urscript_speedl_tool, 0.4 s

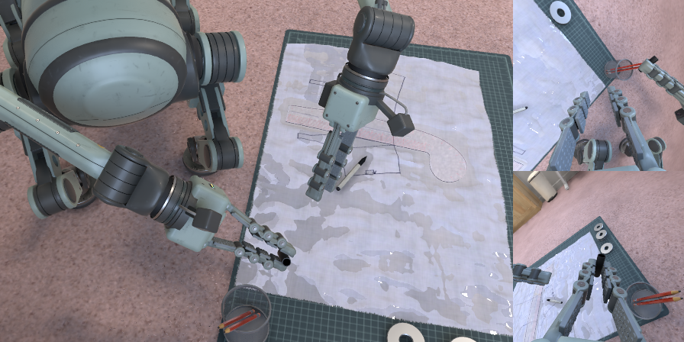R 41 610 328, 83 54 -14, -50 60 -62, 11. L 115 597 445, -24 90 -36, -57 -43 -70, 34. Camera 850, 1 79 62, 100 -2 0

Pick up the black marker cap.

speedl(in_tool([0.000, 0.000, 0.000, 0.00, 0.00, 0.00]), a=5) # right
rq_move(254) # right
speedl(in_tool([-0.014, -0.089, -0.002, 0.27, -0.27, 0.60]), a=5) # left
rq_move(180) # left
